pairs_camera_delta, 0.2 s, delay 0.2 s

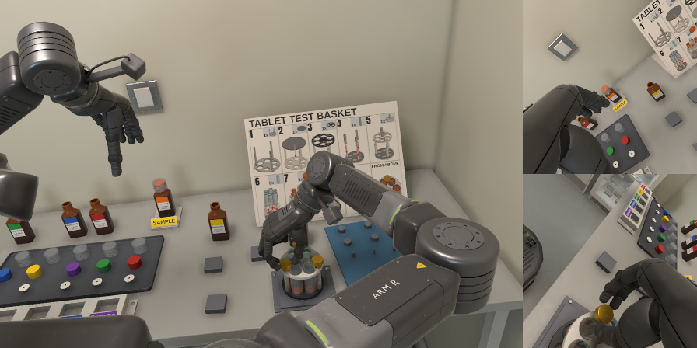R 51 183 878, 11 85 51, -99 13 -1, 23, tips 14 27 124, 24 66 125, 6 66 125, -9 40 61, -22 40 56. L -234 -38 726, 12 85 51, -2 52 -85, 96, tips 15 12 123, 21 -106 124, 4 -106 125, -13 -107 122, -28 -104 102. Base. Camera 721, -11 -85 -51

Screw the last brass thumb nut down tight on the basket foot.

R: position x=+0 y=+0 z=+1 rotation rx=+0.1 ry=+1.0 rz=+0.5 grip=-7 thumb thumb_x=+2 thumb_y=+9 thumb_z=-2 index index_x=-1 index_y=-4 index_z=-1 middle middle_x=+0 middle_y=-3 middle_z=-1 ring ring_x=-1 ring_y=+0 ring_z=+4 little little_x=+1 little_y=-1 little_z=+2 | L: position x=+0 y=+0 z=+1 | base forward=+0 left=+0 turn_left=+0.0
